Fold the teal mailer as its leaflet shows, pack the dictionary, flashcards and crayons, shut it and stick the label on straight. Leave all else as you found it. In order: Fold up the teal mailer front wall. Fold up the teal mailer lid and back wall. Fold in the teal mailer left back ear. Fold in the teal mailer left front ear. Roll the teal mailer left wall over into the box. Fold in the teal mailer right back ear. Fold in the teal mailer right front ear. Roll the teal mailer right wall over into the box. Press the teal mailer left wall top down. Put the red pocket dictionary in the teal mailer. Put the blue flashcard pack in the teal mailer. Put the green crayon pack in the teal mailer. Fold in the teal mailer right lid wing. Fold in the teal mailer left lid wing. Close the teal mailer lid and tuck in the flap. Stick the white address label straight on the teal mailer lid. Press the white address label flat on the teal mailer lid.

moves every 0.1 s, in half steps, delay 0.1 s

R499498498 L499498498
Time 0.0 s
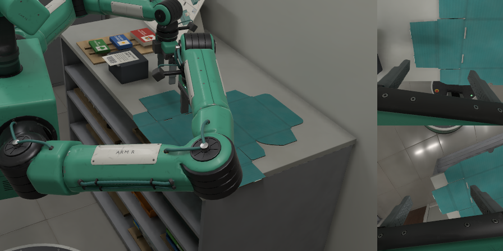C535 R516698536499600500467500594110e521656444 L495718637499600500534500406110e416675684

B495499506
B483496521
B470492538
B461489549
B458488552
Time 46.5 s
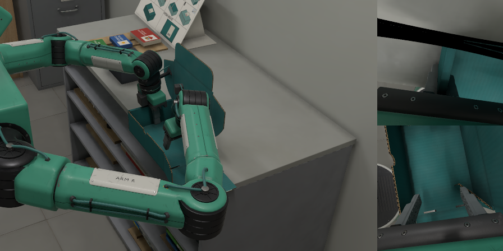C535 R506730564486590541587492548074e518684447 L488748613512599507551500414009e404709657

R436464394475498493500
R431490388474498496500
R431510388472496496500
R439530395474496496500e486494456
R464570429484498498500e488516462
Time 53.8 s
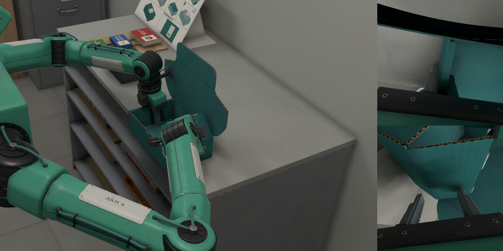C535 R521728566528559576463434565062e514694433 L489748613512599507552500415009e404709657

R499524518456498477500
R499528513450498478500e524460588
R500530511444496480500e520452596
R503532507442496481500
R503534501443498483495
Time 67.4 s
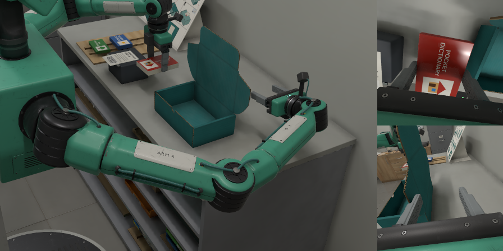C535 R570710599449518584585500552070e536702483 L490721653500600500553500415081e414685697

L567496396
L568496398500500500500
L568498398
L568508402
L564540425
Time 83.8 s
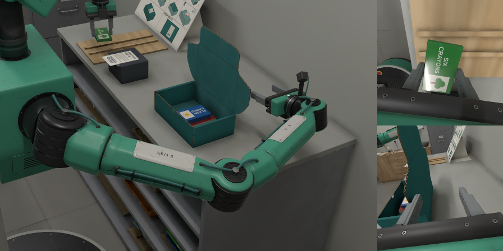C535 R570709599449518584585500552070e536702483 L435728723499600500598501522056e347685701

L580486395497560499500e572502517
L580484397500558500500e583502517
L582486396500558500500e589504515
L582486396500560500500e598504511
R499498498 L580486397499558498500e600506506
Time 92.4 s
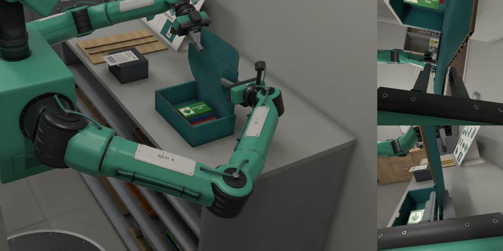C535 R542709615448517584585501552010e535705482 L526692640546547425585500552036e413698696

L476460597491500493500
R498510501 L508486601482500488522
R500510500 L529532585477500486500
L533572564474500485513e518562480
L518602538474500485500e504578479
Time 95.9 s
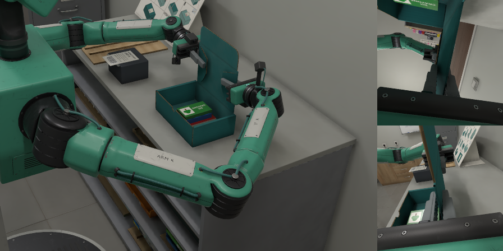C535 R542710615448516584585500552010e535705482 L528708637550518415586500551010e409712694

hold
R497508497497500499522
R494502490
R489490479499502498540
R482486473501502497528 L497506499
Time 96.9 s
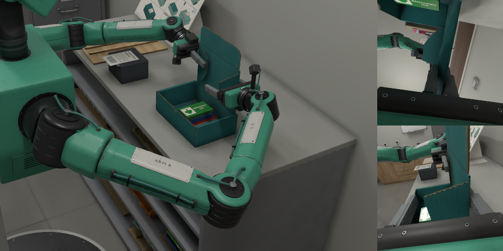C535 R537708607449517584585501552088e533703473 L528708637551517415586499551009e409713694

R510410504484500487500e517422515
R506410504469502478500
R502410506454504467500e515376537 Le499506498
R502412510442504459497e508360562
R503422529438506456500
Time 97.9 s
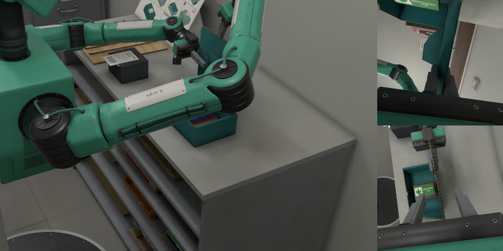C535 R544672624488593534586492550046e527642522 L529708637551517415586500551009e410713693

R522534562455504469500
R512556545472502479500
R509550522486500488500
hold
hold
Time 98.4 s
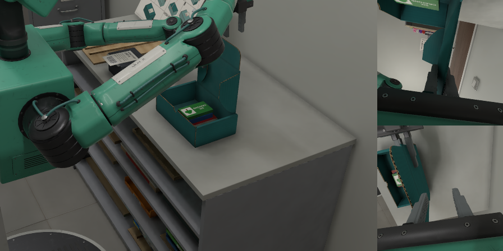C535 R548680636509599505586490551046e516641545 L529708637551517416586500552009e409713693

hold
R469502487501496502500
R441504477498494505506e510484468
R436506477496496506500e507488475
R443514487495498509513
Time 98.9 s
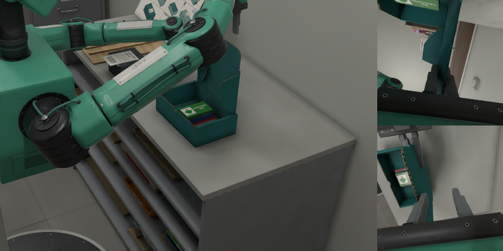C535 R540681634508600504584491553051e518639539 L528708637551517416586499551009e409713694

R447526498496500510500
R453538502496500510500
R462550507495500509500
R470554512
R482550514500502504500
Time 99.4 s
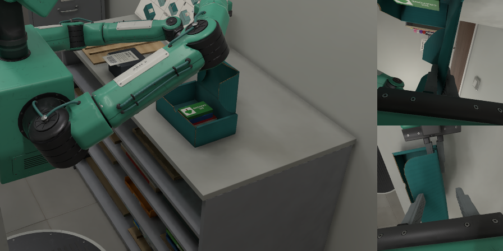C535 R529689633501600500584499554058e519642541 L528708637551517415586499551009e409713693

R493542514 L500510500502498504522
R498526510 L489504500
L476492499501498502540
L468486496500498500528
L466492492500498500535
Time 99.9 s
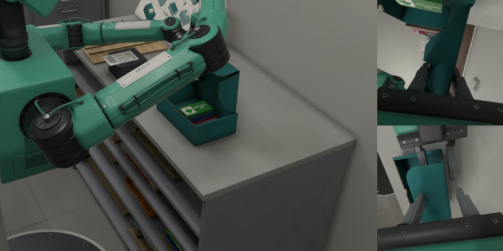C535 R528696636500600499585501553059e520645542 L525707637551517416585500552059e405712695

R502508499 L466498492
R503514501 L467500499
R503514501 L467498520
R502512499502500499484 L467496546e470490510
R496510495 L466496558
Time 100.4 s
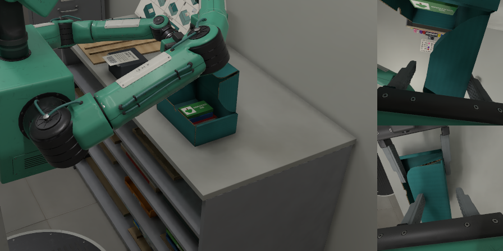C535 R528697636499600500585501553059e520646542 L516707640552517416585500553087e396712698

R490512491 L473498559500502500460
R486512488 L505508563500502500460
R486512486 L542522558503502501460
R488512488500500500500 L563544537513508505460
R488510488 L564562508526516511461
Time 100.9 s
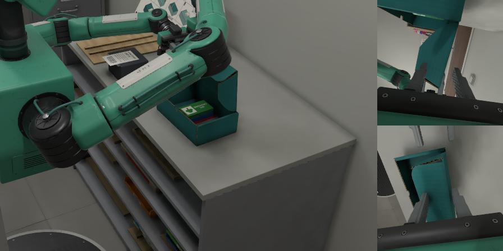C535 R525699634500600500585500553043e522646539 L518710656550519416586500551029e401712697

R486510486 L554570473532522515500
R483510485 L541572448532522515500e588478472
R481512486 L534572436532520515500e576480470
R480514484 L528568438531520513500e575484467
R480518484 L517548454521512509500
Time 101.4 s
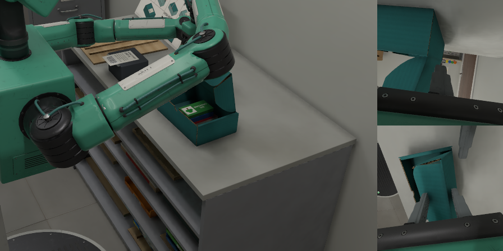C535 R520702631500600500585500553043e523646537 L531730647529547417594500533000e423707689

R480520484 L502522473
R480522484 L491506484
R478524483499500498500e504502494 L486502488
R472534479503500492500e505498487 L490500491
R467544477511500485500e508496477
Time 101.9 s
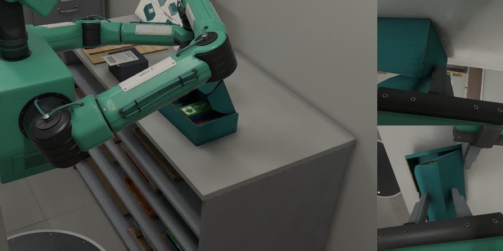C535 R514706627502600501585498553044e524645533 L531735641526553419595500530000e423707689

R468548476519500473500
R474546478522502465500
R484530487516500476500
R495510493
hold
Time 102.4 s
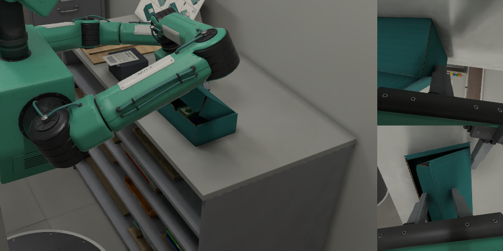C535 R508716623523596515581472552044e524641528 L530735641526553419595500530000e423707689

hold
R498516496509500485503
R495532493518500471500
R492536492519500468500
R495532493518500471500
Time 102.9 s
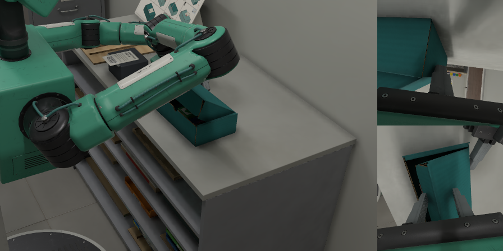C535 R506720622535591523576458549047e523639529 L530735641526553419595500531000e423707689

R496528495518500475500
R496524495512500482500
R492514492495500504500
R486504488481500527500
R484502487476500540497
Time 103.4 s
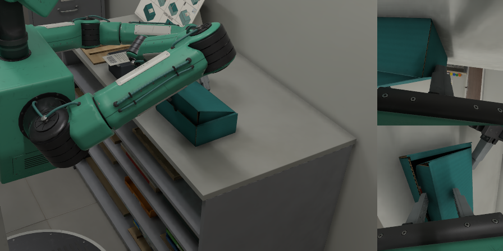C535 R504726621543586527572449547048e523640531 L530735641526553419595500531000e423707689

R485506489473500544508e517530493 L496494502
R485512489472500542500 L489464537
R485516491475500539500 L475432571
R487522490479500533500 L453420578
R491522493486500523500 L430424566501500497500e441464535
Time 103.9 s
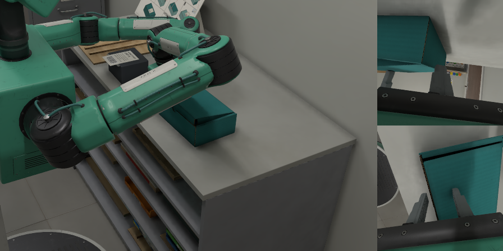C535 R500729618508600505584491554046e527650531 L527726651526553419595500530000e418702693

R494520496492500512500 L411432550510496487500
R497516497 L396440537522490474510
L385450526525488466509
R498498496 L381460522525488466516
R498452496 L380474513525488466500
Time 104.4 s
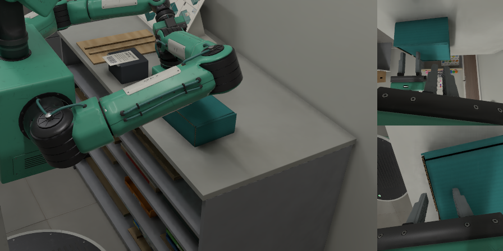C535 R499732618500600500584500554046e528653531 L500710663543557430590476535008e381695704

R501396497500500500496 L377486506525488466512
R507368497 L374492500525488466500
R522376495500500500492e485448480 L372496499525488466508
R564416497 L374500499525488468500
R605458497500500500494 L375502502525488468500
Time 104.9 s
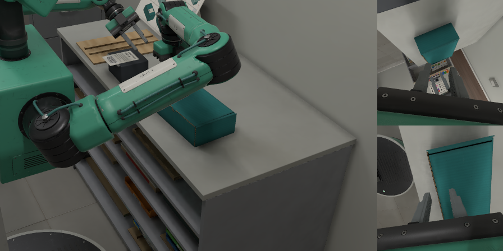C535 R503706618500600500584500554034e525641526 L466707665568553450572441536033e332683695

R628488496 L380508513525488466500e341420395
R624500496 L383514527525488466500
R575504497 L392526547525486466500
R525502498 L404542562525486468500
L441560561526488470500
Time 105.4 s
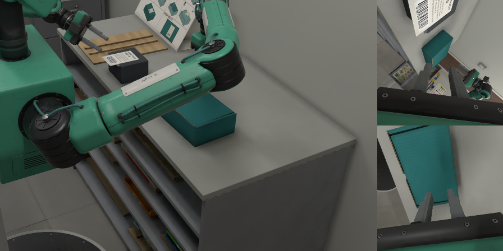C535 R530704617499600499584501554028e528646523 L436712673588537471545414526033e296674666

L476578556524490470500
L496562536516494480500
L501528513
R500498496 L499504498503500501500
hold
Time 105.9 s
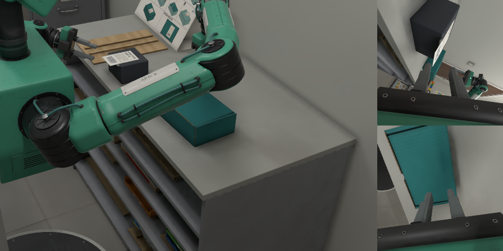C535 R529704617500600499584500554028e528646523 L431725684595523481526405516033e294688662

hold
hold
hold
Le499514498
Le496536491
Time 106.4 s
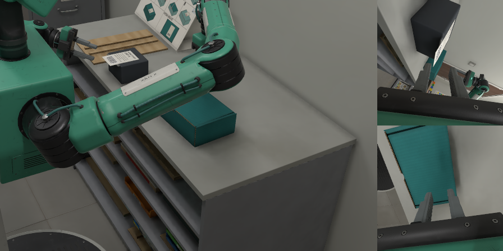C535 R530704617500600499584500554028e528646523 L430725683595524481527405516033e294689662

Le498540490
Le497542488
Le499546487
Le502546488
Le502538490
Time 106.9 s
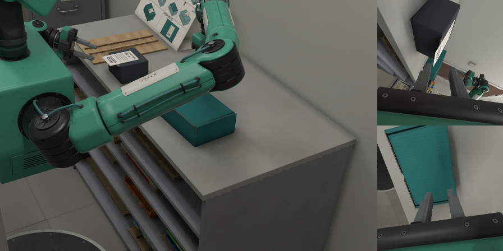C535 R530704617500600499584500554028e528646523 L430725683595524481527405516033e293701658

hold
hold
L530508490
L560518482
L558518484
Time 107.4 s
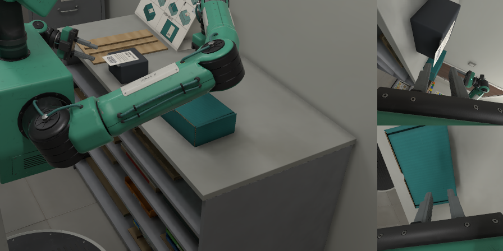C535 R529703617500600500584500554028e528646523 L435727682595524481527405516033e297702663

L537512491500500500466
L515504494
hold
L498496496
L498500496
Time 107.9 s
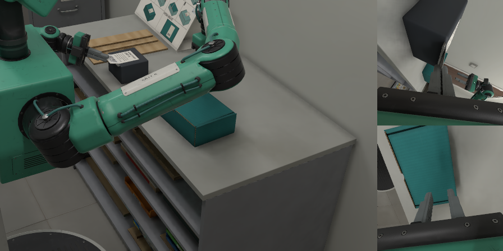C535 R529704617500600500584500554028e528646523 L442728681595523481526405516000e301702668

L500490496
L503476497
L509456501500500500500
L514442503501502502500
L523430499505512517500e532444545
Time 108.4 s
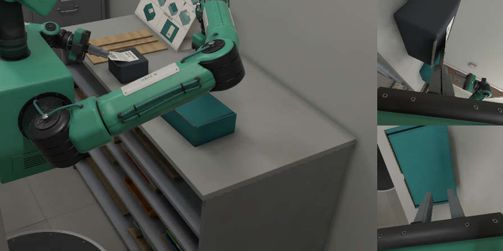C535 R530704617500600499584500554028e528646523 L443722681595524481527405516000e302697671

L535424490508522534500e554434566
L552434469508522536500e577448576
L567450448510516528500
L579464426506508515500
L586480410502502506500
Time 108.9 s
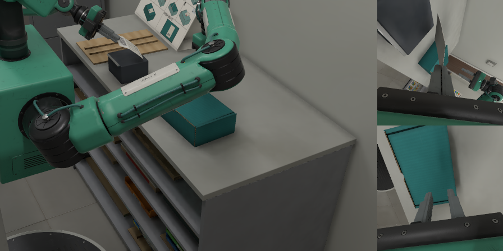C535 R530704617500600499584500554028e528646523 L457706674582549470552414503000e321684689

L587490403500498500500
L590494399
L593498396497498499500e638468551
L596498393498496501500
L597498390499496498500
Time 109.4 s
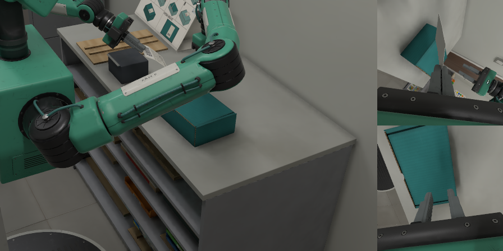C535 R530704617500600499584500554028e528646523 L481705648582550471553415503000e356676703

L593500392498494496500
L586506399497492493500
L579512404496488486500
L568522413496486480500
L556530420494484476500e615632463
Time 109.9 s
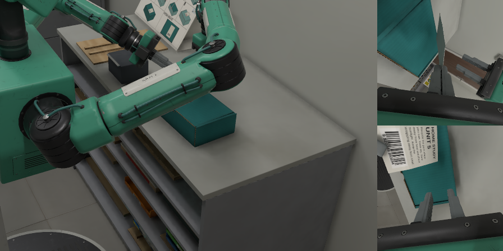C535 R530704617500600499584500554028e528646523 L505707621587543477546412509000e399685702

L544536434495480472500e588668450
L530536448495480472500e557670439
L514524472497486482500e525608457
Le504542483
hold
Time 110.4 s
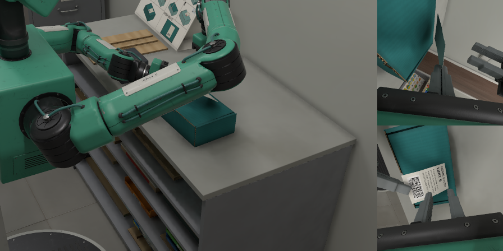C535 R530704617500600500584500554028e528645523 L514714607596524488526405518000e412716691

hold
hold
hold
R495512498502498499500 L501512502e491524495
R492528497 L502522504e485544489
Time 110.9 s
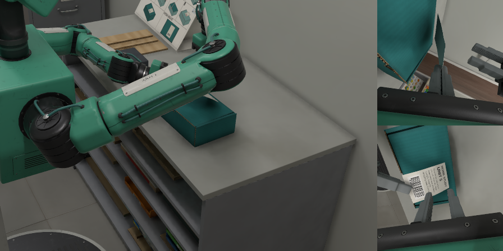C535 R530704617500600500584500554028e528646523 L514714608596524488526405517000e411718691

R491536495501498497500 L497524499497500503500e486542486
R491534495503498497500 L491522493496500506500e489532489
R490532496503498497500 L487522490496500506500e491528489
R492536497501498497500 L490524491494500507500e491528489
R494546496 L493524494494500507500e491526489
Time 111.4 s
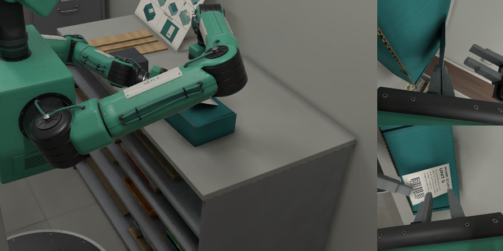C535 R527713616502600502583497556028e530649522 L513721607595528487530407520000e408727688

R494560496 L494524496494500507500e490526487
R497560497 L496520495496500506500e491524489
R499554498 L497514497498500505500e494522490
R499542498 L497508499
R499532498 L499502498
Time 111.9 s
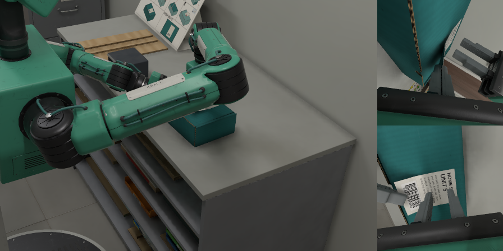C535 R527729616503600501583497556028e532656523 L512727606594533486535409524000e406733685

R499520498 L499496498
R499514498 L499494498500500500510e499510492
R499512498
hold
hold
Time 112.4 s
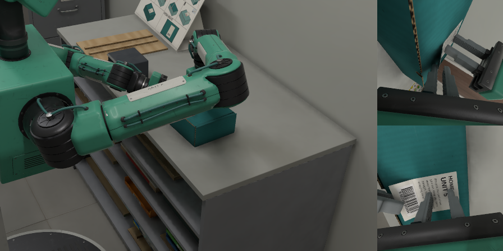C535 R527732616503600501583497556028e532657524 L512727607593533486535410524010e406735684

L496498500502500499504
L484490502e488512496
L467484505500502500500e472520496
L458482509500518500500e445506514
R499510498 L455482517500532500500e424470541
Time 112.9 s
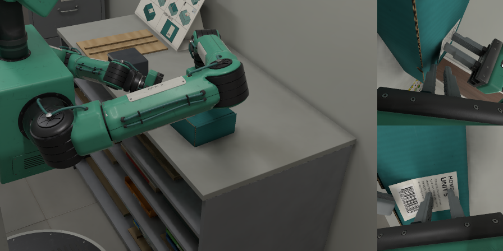C535 R527732616502600501583497556028e532658524 L507724607593533484536409523014e399737685

R499496498 L452476540500530500500e408432560
R497482497502500499540 L448468563499520498524e397404565
R481480486502500499540 L446464573499514498500e391396556
R468490476502500499536 L443462571500512500538
R474506480 L444462573500508500500
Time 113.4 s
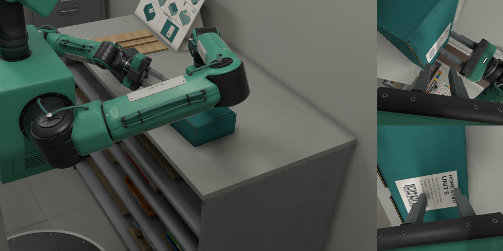C535 R524729615503600502583497556073e532656521 L493717622588532465539409515048e372713700

R487516490e501502502 L451466568
R496520495 L470480543
R498518496
R501512497500500500500 L501500497
R501504497
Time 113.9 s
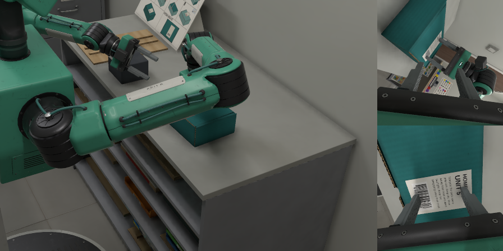C535 R521732613502600502583497556076e532656521 L485712634587532462540409514060e358701701

R501460493
R506412484
R524402453
R543424421
R555442403e506478404
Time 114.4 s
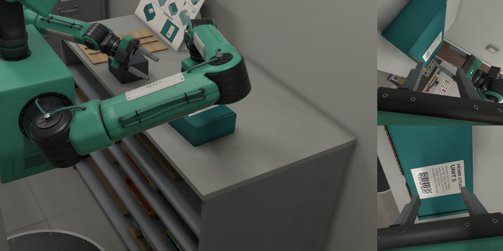C535 R525717606503600502583496556076e532649509 L485712634587532462540409514060e358701701

R558450400e500482402
R557452398
R552456407
R532472441
hold
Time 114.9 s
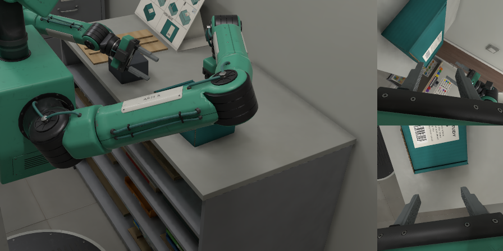C535 R540704581503600502583496556076e532647486 L485712633587532463540409514060e358701701

hold
R500500500
R499498498
hold
hold
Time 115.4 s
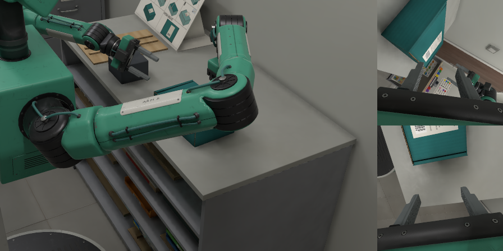C535 R541704580503600502583497556076e532647486 L485712633587532463540409514060e358702701

hold
hold
hold
hold
hold
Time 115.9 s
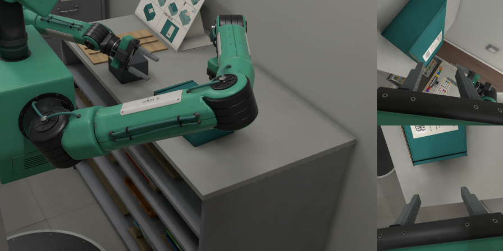C535 R541704580503600502583497556076e532647486 L485712633587532463540409514060e358702701

hold
hold
hold
hold
hold
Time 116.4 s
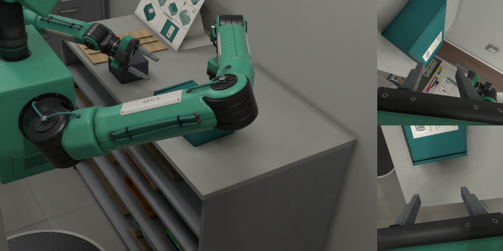C535 R541704580503600502583497556076e532647486 L485712633587532463540409514060e358702701

done
